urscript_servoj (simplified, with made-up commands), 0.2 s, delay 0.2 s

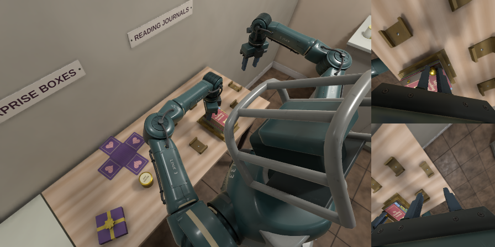R joints 117 64 -107 82 -80 99 -149, 478 -430 178, 0 -2 -100, -24 -97 2, 51. L joints 99 -12 -100 68 -77 82 -43, 427 -141 74, 0 0 -100, 86 -52 0, 18. Torso joints 297. Base. Camera 33 274 822, 46 -34 -82, -60 -80 -1
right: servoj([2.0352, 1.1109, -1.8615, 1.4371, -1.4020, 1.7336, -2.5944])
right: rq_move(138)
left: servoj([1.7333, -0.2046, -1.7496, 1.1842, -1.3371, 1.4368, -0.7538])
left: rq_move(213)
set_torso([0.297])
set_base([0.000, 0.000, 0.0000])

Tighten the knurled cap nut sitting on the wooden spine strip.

left: servoj([1.7063, -0.2002, -1.7145, 1.1847, -1.3797, 1.4657, -1.3929])
left: rq_move(234)
